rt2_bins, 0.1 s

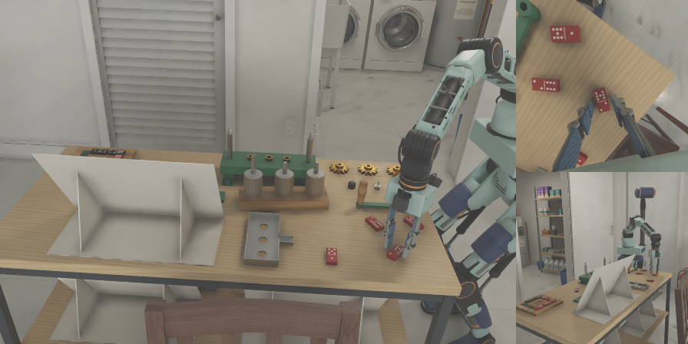R 545 395 35, 0 0 -100, -62 78 0, 40. Base. Camera 1026 1272 794, -11 -85 -51, -99 12 3

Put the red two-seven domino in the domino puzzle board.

0 128 128 127 128 128 128 181 128 128 128
